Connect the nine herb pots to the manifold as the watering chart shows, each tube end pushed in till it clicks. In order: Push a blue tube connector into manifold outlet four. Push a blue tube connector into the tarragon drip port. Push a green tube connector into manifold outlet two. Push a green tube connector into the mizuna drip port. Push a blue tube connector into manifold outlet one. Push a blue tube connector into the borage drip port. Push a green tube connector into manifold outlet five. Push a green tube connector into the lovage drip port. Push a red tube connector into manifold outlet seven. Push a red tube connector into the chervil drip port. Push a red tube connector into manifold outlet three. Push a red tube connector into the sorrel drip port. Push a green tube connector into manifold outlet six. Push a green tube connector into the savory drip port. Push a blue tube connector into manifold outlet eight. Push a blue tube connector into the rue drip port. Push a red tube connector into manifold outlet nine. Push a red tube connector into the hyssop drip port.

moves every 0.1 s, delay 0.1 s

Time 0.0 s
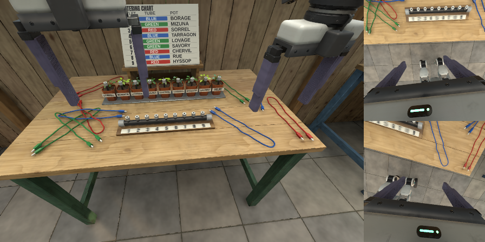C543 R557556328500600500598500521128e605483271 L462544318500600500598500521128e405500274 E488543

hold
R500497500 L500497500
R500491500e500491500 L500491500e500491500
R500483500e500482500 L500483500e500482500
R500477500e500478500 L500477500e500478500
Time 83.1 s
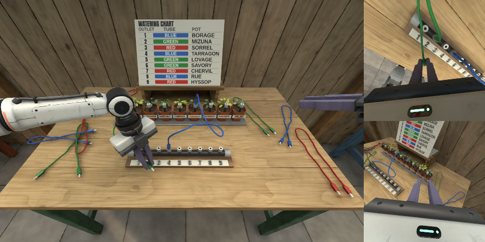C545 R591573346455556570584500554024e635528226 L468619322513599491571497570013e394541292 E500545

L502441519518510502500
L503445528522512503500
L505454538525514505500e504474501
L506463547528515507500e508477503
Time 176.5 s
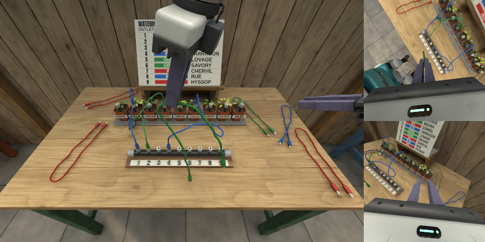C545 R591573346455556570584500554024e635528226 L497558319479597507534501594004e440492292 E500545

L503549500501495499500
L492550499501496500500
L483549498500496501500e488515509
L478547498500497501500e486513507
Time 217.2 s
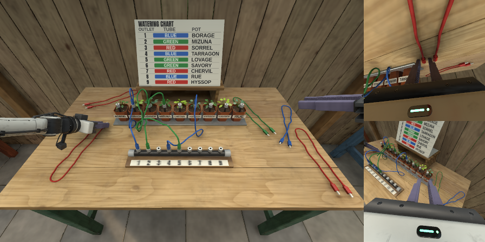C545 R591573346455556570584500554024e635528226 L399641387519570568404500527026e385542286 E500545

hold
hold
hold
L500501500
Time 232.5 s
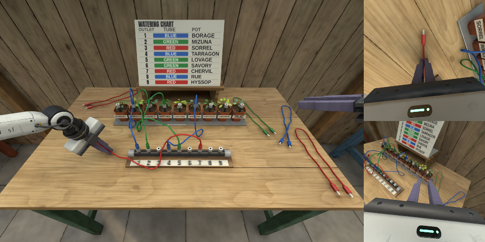C545 R591573346455556570584500554024e635528226 L419641346517596520544474586004e375543274 E500545

hold
hold
L498502496499500500511
L497497495
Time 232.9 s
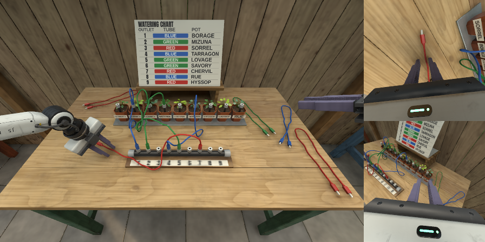C545 R591573346455556570584500554024e635528226 L419641347517596521544473586038e375543274 E500545

L496490494
L496478497
L496471496
L497469495
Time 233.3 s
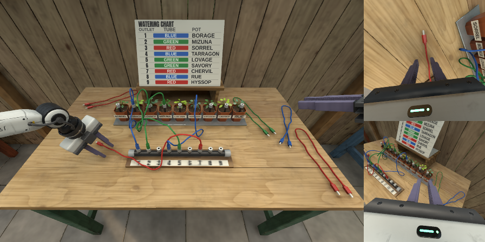C545 R591573346455556570584500554024e635528226 L417633344517596521544474586040e372540270 E500545

L497469496
L498475498
L500484499
L500492500
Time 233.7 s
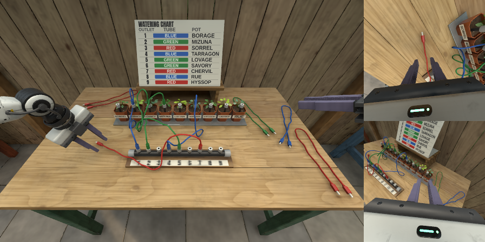C545 R591573346455556570584500554024e635528226 L416622343517596520544474586040e370536266 E500545

hold
hold
hold
L500493500500500500484
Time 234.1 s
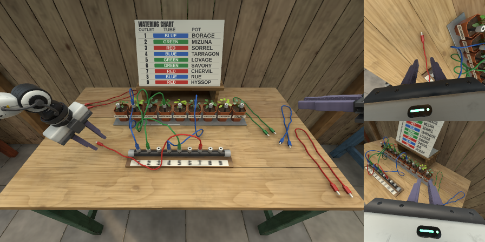C545 R591573346455556570584500554024e635528226 L416621343517596520544474586040e370536266 E500545

L500482500500498500500
L499469501499490501500
L499460501498481501500e500484499
L499459502498473502500e502482502
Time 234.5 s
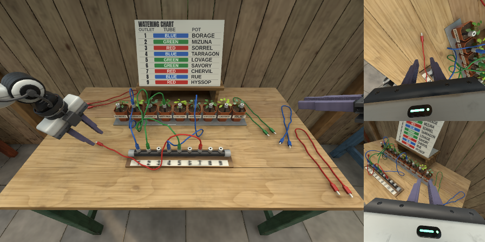C545 R591573346455556570584500554024e635528226 L416609344513597522530475592024e369532265 E500545

L499464503498467502500e506484508
L499472503499463502500
L498477504501462502500
L498481504503463501500
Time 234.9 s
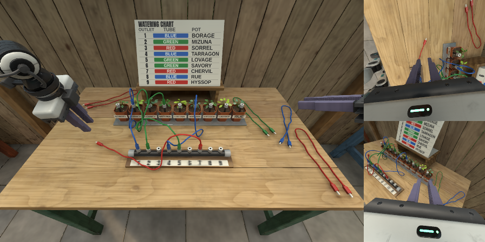C545 R591573346455556570584500554024e635528226 L415595345498597524480476595024e372526269 E500545

L499485504504463501500
L499489504506462501500
L499493505507462500500e509492511
L498496505509463500500e509494511
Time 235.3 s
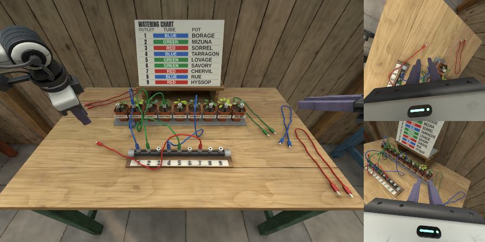C545 R591573346455556570584500554024e635528226 L415590347483595527432469567024e376523273 E500545

L497498504510464500500e510496512
L498501504511464500500e510498512
L498504505513464499500e511500513
L498508505515465499500
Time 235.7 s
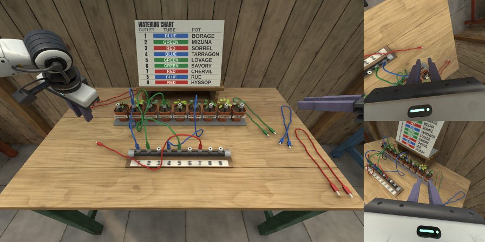C545 R591573346455556570584500554024e635528226 L413591349466589529408462508024e380522279 E500545

L498510504516466499500
L498514504517466499500
L498518504518467499500
L497522505520468499500
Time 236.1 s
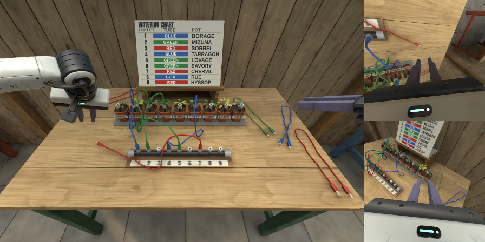C545 R591574346455556570584500554024e635528226 L413597351453583531415467460024e385526285 E500545

L497527505521469498538
L497533504522471498500
L497539504521473498500e516523514
L496544503518478498500
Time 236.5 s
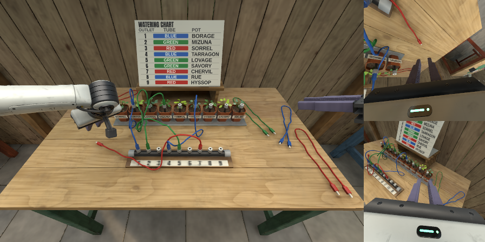C545 R591573346455556570584500554024e635528226 L411611353441574532442489419030e392536291 E500545

L497546503514485499500
L498539502508492500500
L498529501
L499517501
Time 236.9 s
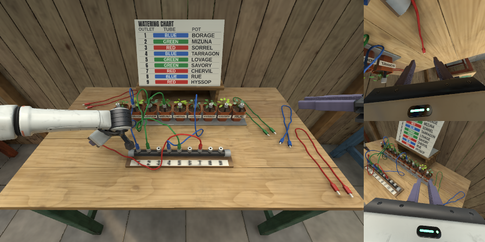C545 R591573346455556570584500554024e635528226 L410627354436570533455500411062e397546294 E500545

L500508500
L500502500
L500501500
hold
hold
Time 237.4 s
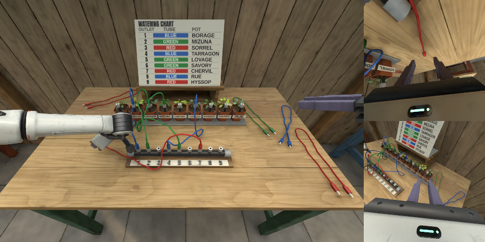C545 R591573346455556570584500554024e635528226 L410629354437570533454501411062e398547294 E500545

L493504503500500499465
L487509507
L485514507500499500500
L486516506
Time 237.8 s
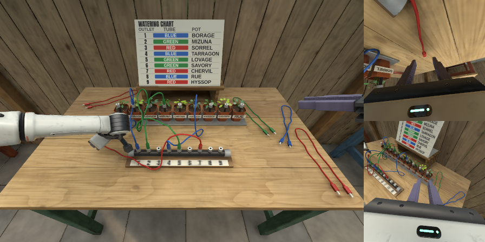C545 R591573346455556570584500554024e635528226 L405633356437571532455501411034e397549293 E500545

L490516505
L493515503
L497513502500500500500
L500509501
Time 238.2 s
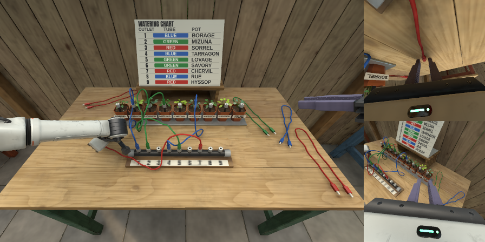C545 R591573346455556570584500554024e635528226 L402640358437571532455500411027e398552293 E500545

L501505500
L500502500500500500473
hold
hold
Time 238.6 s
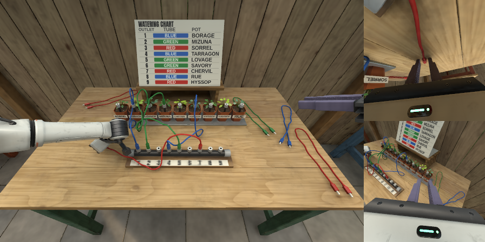C545 R591573346455556570584500554024e635528226 L402640358436570532455500410027e398553293 E500545

hold
hold
hold
L500501500
L500494500
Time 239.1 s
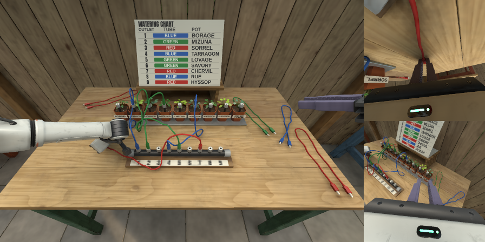C545 R591573346455556570584500554024e635528226 L402640358436570532455500410012e398553293 E500545

L500483499499501500500
L503467496496505500500e488477497
L509457490492511501500e486470496
L518459482488518503500
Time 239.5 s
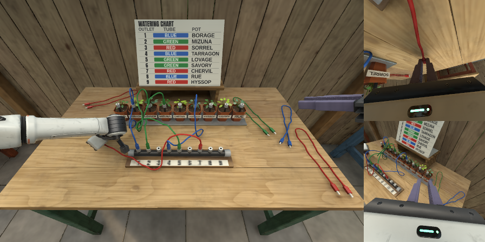C545 R591573346455556570584500554024e635528226 L404631356438572533450497413012e393545292 E500545

L525467474484524504500
L528474470482527505500
L530479469481529506500
L530482471482531506500
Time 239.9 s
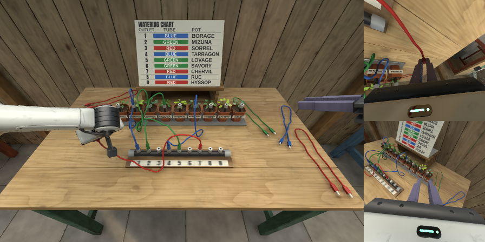C545 R591573346455556570584500554024e635528226 L415617345447576537423475441012e389535289 E500545

L530484473483532506500e500482498
L530485476484533507500e503480500
L531485479485534508500
L532486483486534508500
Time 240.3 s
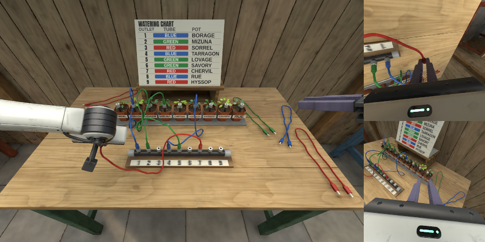C545 R591573346455556570584500554024e635528226 L428609334458581542410458492012e389527288 E500545

L533487486487534508500
L533486488489535508500
L533486490490535508500e509483503
L533487493492535509500e511482504
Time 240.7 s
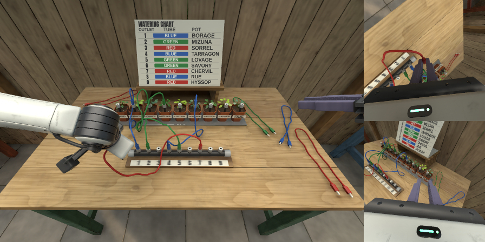C545 R591573346455556570584500554024e635527226 L442603328471584546426450545012e392520289 E500545

L534488495493536510500e513484505
L534488497494536510500e513485504
L534488499495536510500
L533488501497536511500
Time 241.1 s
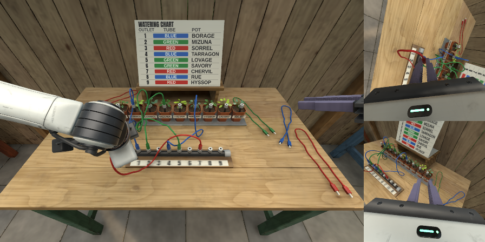C545 R591573346455556570584500554024e635528226 L459597326486586550476448582012e398514292 E500545

L533487504498537511500
L533487507499536512500
L532487511501536512500e513486501
L531488516503536512500e511487500
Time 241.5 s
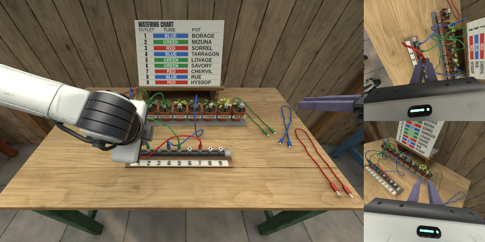C545 R591573346455556570584500554024e635528226 L472592328497585553525450583012e404508293 E500545

L529488520504536512500
L526489524505535513500
L523489528506535513500
L520490532508534514500
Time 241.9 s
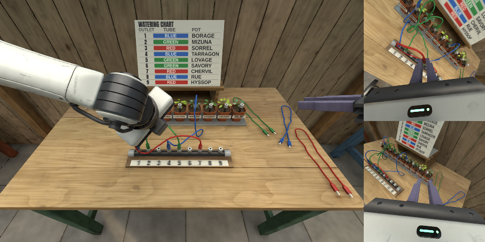C545 R591573346455556570584500554024e635528226 L484587337510582556572455552012e408505293 E500545

L518491535509533514500e505497501
L516492538510533514500e505497501
L514494541511533514500e505500502
L511497545513531514500e506504504
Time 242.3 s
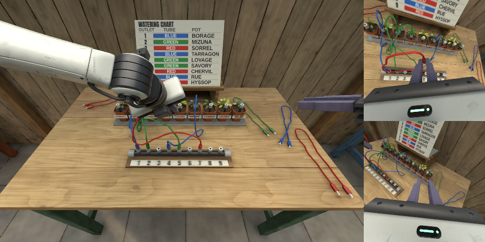C545 R591573346455556570584500554024e635528226 L492584353522578559595470504012e410504294 E500545

L508499548513529513500e507507506
L505503551513527513500e509510508
L501506554512524512500e512514510
L500512554508515508500e516521513
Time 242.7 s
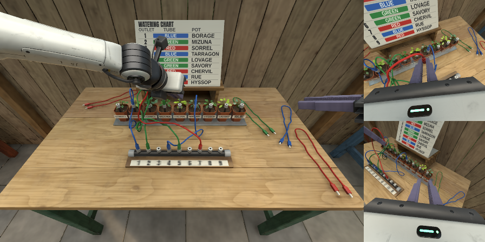C545 R591573346455556570584500554024e635528226 L495584378534572561589496455012e415508297 E500545

L499516550504506503500e518526514
L499520533502502500500e515524512
L499521516
L499516505
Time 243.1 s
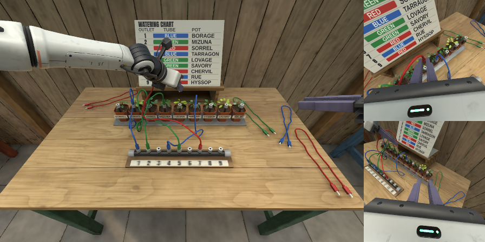C545 R591573346455556570584500554024e635528226 L495592393536570561586500449012e421518302 E500545

L500509501
L500504500
L500502499
hold
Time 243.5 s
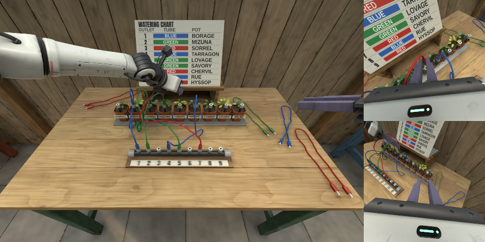C545 R591574346455556570584500554024e635528226 L495594394536570562586500450012e421520302 E500545

hold
L500508500
L500516500
L500521500
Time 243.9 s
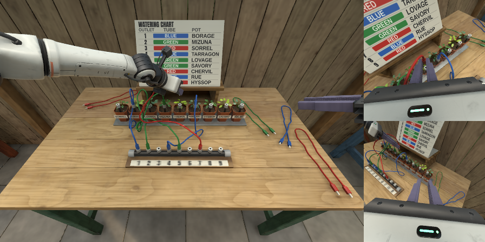C545 R591573346455556570584500554024e635528226 L495598393536570561586500450012e422521303 E500545

L500521500
L501518500
L500514500e501511502
L500511500e498512501
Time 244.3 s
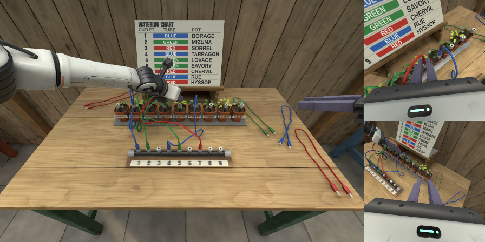C545 R591573346455556570584500554024e635528226 L495605393536570561586500450012e423526304 E500545

L499510500e497513501
L499510500
L500510500
L500511499
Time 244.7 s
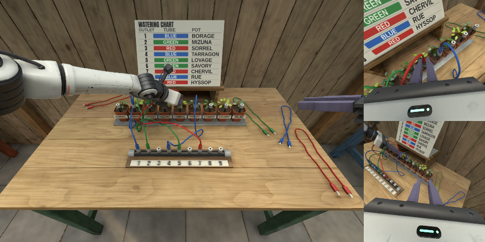C545 R591574346455556570584500554024e635528226 L495609394536570562586500450012e422531304 E500545

L500512499
L500513499
L500514499499500501500
hold
